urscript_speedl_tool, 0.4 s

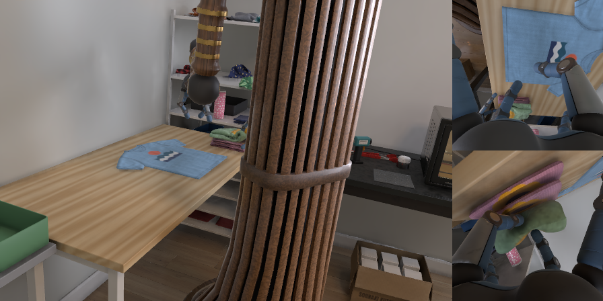R 158 570 2014, -83 46 31, -51 -85 -12, 27, tips 0 -24 179, 145 0 158, 1 22 178, -143 0 160. L -102 408 1678, -1 100 0, -87 -1 -49, 40, tips 0 30 179, 145 0 158, 0 -30 179, -146 0 157. Base. Camera 1427, 3 32 95, 100 -9 0

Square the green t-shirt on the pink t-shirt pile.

speedl(in_tool([0.000, 0.009, -0.001, 0.00, 0.00, 0.00]), a=5) # right
rq_move(204) # right
set_thumb([0.000, -0.014, 0.000]) # right
set_index([0.000, 0.000, 0.000]) # right
set_middle([-0.001, 0.015, 0.001]) # right
set_ring([0.003, 0.000, 0.002]) # right
speedl(in_tool([0.000, 0.000, 0.000, 0.00, 0.00, 0.00]), a=5) # left
rq_move(203) # left
set_thumb([0.000, 0.000, 0.000]) # left
set_index([0.000, 0.000, 0.000]) # left
set_middle([0.000, 0.000, 0.000]) # left
set_ring([0.000, 0.000, 0.000]) # left
set_base([0.000, 0.000, 0.000])
